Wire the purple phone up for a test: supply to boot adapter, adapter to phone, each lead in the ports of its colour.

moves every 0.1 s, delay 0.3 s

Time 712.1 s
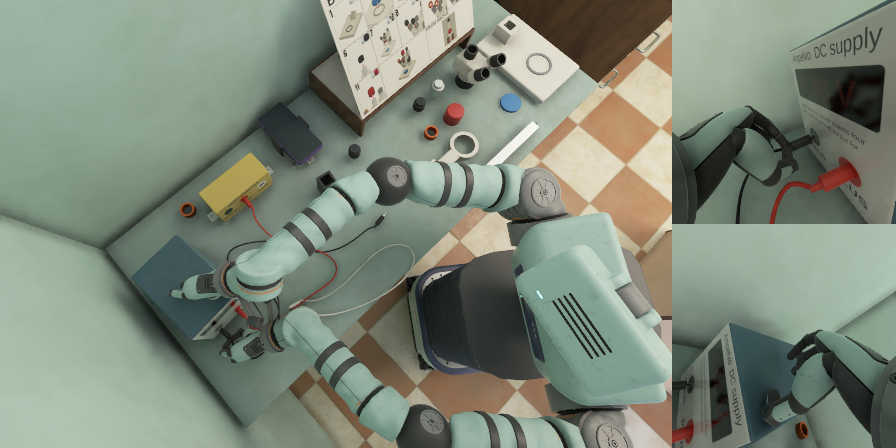C574 R436696266471596499404471495031t512510591i513571593m505536563e529667316 L446725244443580520562526574000t515468590i516455592m506462553e541674208

R502485499
R503487499t500499500
Rt500501500
R503498500 Lt500495498i501506497
Lt500494497i501507496
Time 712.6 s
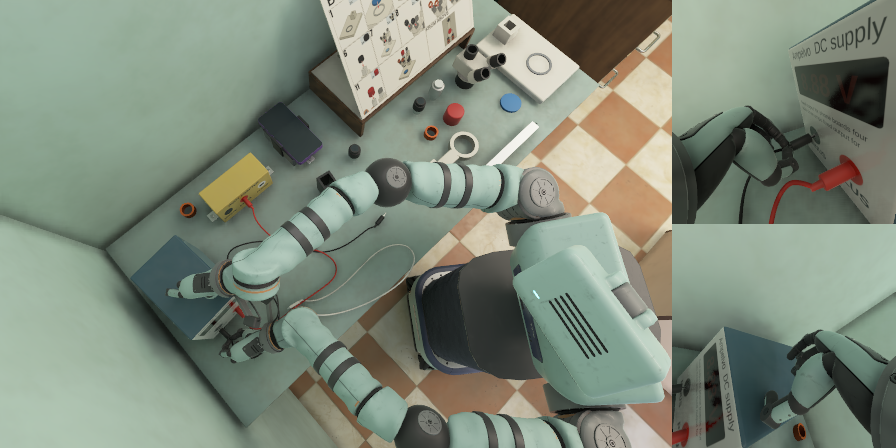C574 R435693266472596499404472495034t513507592i513571593m505536563e529665315 L445726244443580520562526574000t515468590i516455592m506463553e541674207

hold
R502501500 Lt500496498i501505497m500499500
R502505500 Lt500495498
R502508500e498511498 Lt500494497i501506496
R502508500e497511497 Lt500493497i501507496m500500499
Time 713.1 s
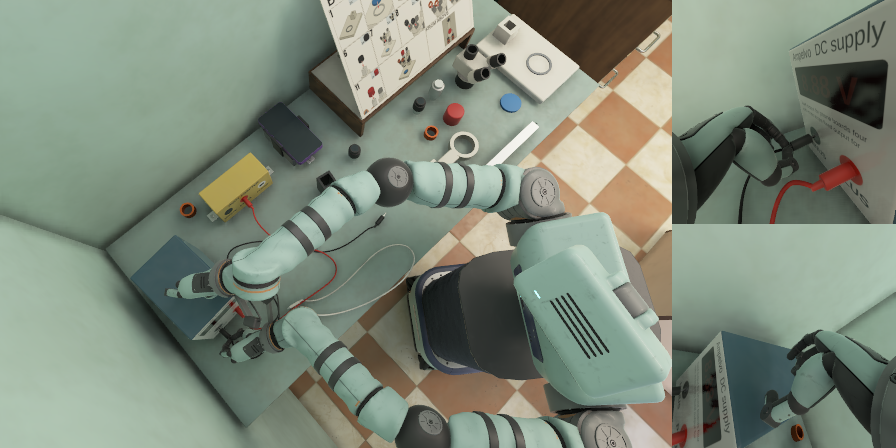C574 R436692266471596499404471495033t513508592i513571593m505536563e529665315 L446726244443580520562526574000t515468590i516456592m506463553e541674207

R503506499e498509497 L501498499t501492496i502508495
R503505499 L500498499t501491496i502509495
R502505500 L499499499t500494497i501506496
Rt500497501 Lt500496498i501505497
R501500500t500495501 L501499499m500500501
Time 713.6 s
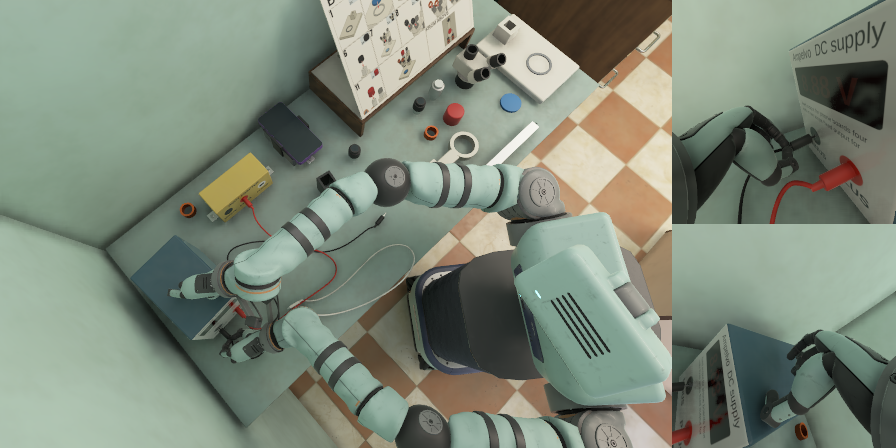C574 R436696266471596499404471495032t513509592i513571593m505536563e529667316 L445726244443580520562526574000t515468590i516456592m506462553e541674208

R501495499t500494501
R501489499t500493501 L502497498
R502485500
R503487500t500499500
Rt500502500 L503499500t500495498
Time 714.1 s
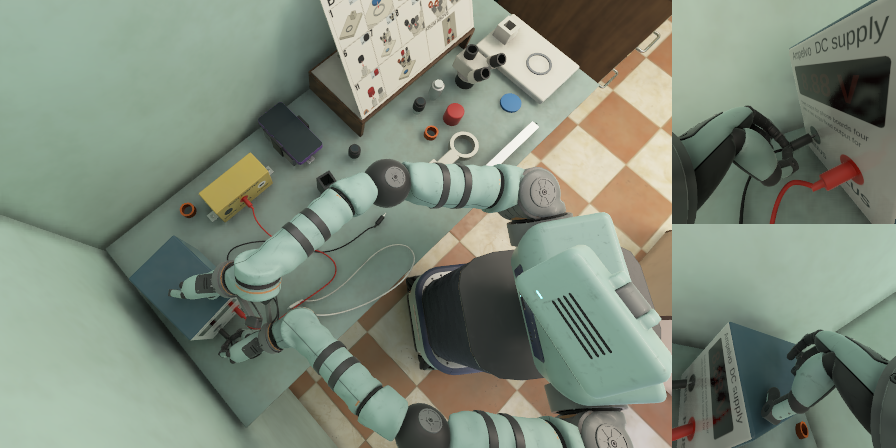C574 R436696266472596499404472496031t513510592i513571593m505536563e529668315 L445726243443580520562526574000t515469591i516456592m506462553e541674208

Lt500494497i501506496
Lt500493497i501507496
Lt500496498i501505497
hold
R503499500
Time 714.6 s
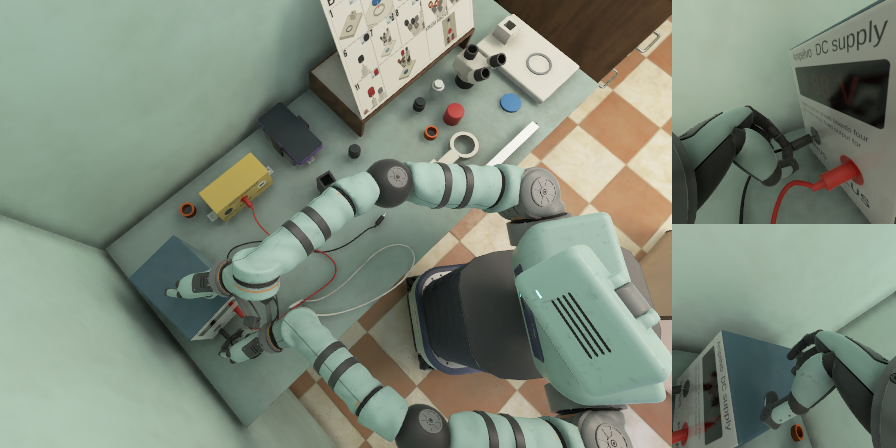C574 R436692266472596499404472495033t513508592i513571593m505536563e529666315 L445726243443580520562526574000t515468591i516456592m506462553e541674208

R503503500
R502507500 Lt500495498
R502508500 Lt500494497i501506496
R502507500 L502498499t500493497i501507496
R502506500 L501497500t500496498i501505497
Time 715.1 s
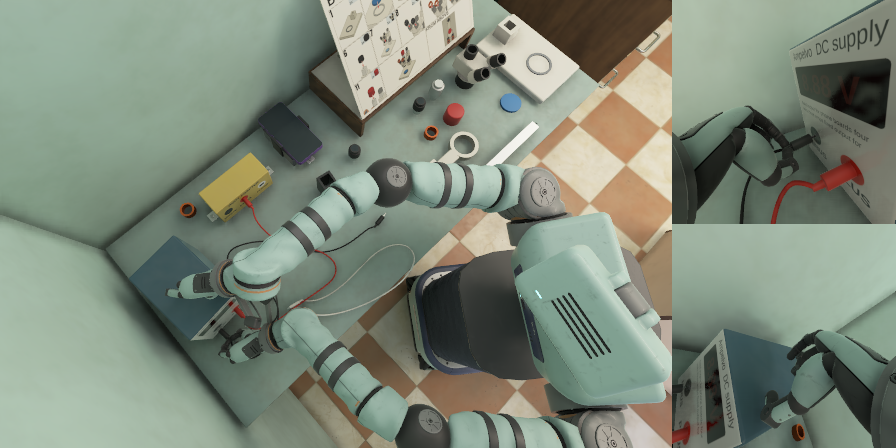C574 R436693266471596499404471496033t513508592i513571593m505536563e529666315 L445726243443580520562526574000t515469591i516456592m506462553e541674208

R503505500 L500496500
R502505500t500499500 L500498500
R501503500
R500498500t500495501 L501499499
R501492500 L502498498
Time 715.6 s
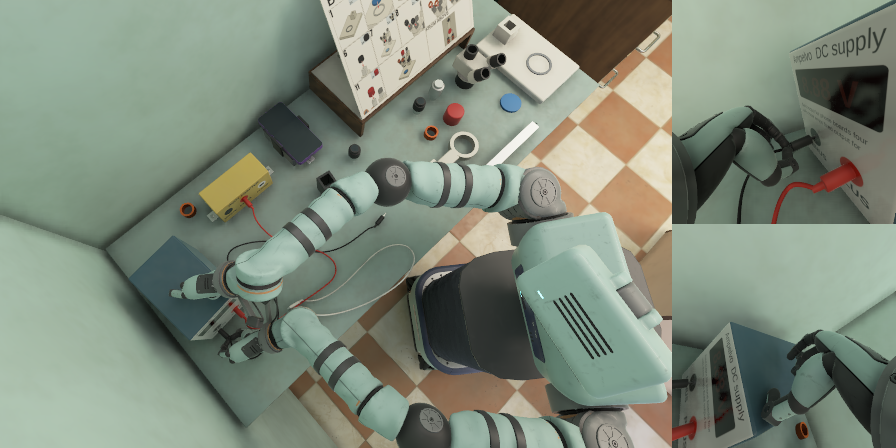C574 R436696266471596499404471495030t513511591i513571593m505536563e529668316 L445725243443580520562526574000t515469591i516456592m506462553e541674208

R502487499t500494501
R503485500t500498500
R503490500t500501500
hold
Lt500495498
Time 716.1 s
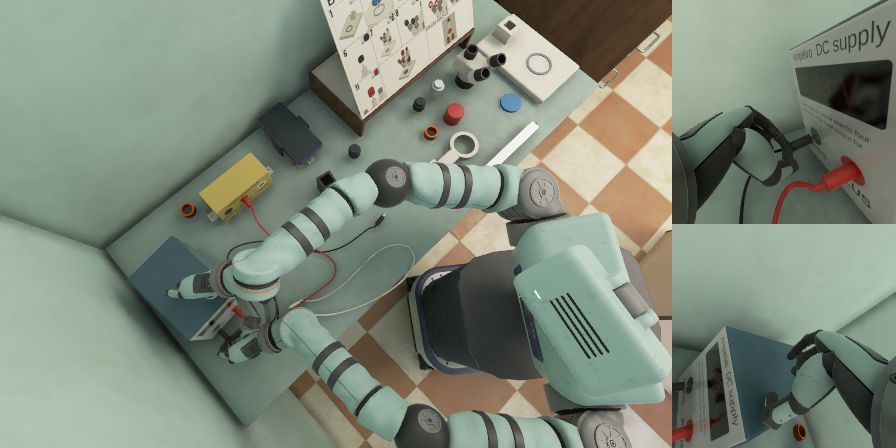C574 R436693266472596499404472495035t512506592i513571593m505536563e529666315 L444725243443580520562526574000t515469591i516456592m506462553e541674208

Lt500494497i501506496
Lt500496498i501505497
Lt500495498
R503501500 Lt500494497i501506496
R503506500 Lt500493497i501507496
R502508500 Lt501492496i502508495
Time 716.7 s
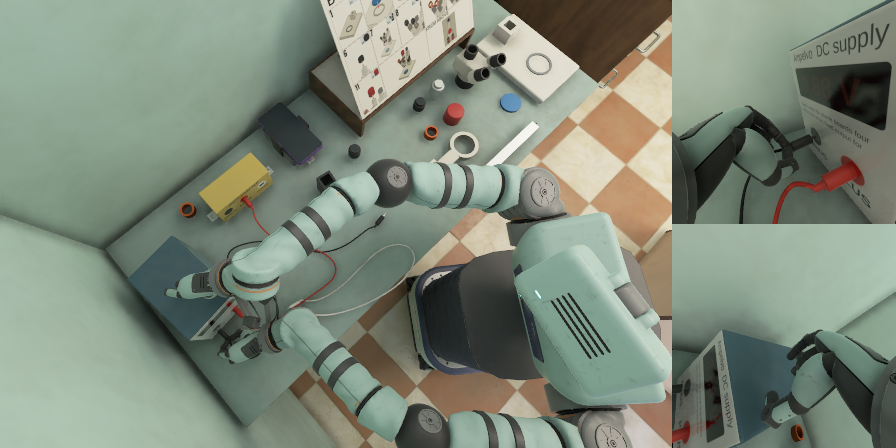C574 R436692266472596499404471495033t512508592i513571593m505536563e529666315 L445725243443580520562526574000t515469591i516456592m506462553e541674208

R502508499
R502507499 L501498499m500500499
R502506500 L500498500t500495498i501505497
R502505500 L500499501t500496498m499500500
R501505500 Lm500500501
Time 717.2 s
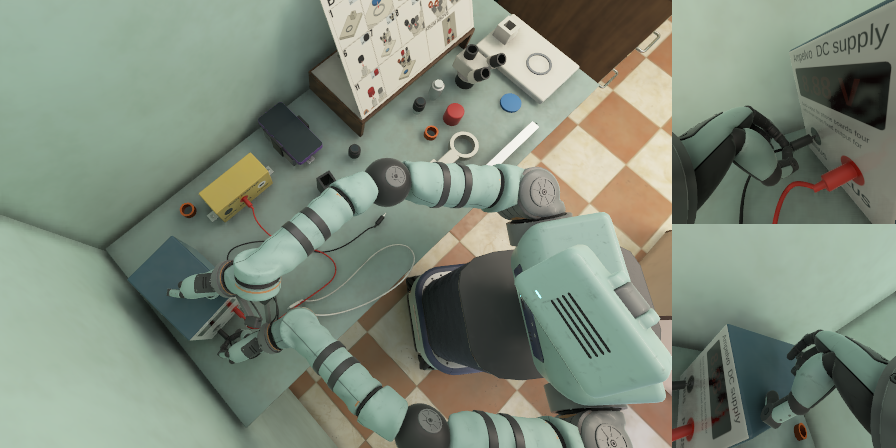C574 R436695266471596499404471495033t512508592i513571593m505536563e529667316 L445725243443580520562526574000t515468591i516456592m506462553e541674208

R500501500t501497501
R500496500 L501499499
R500490500t502496501 Lt500495498
R502486500
R503487501t500499500 L503497500
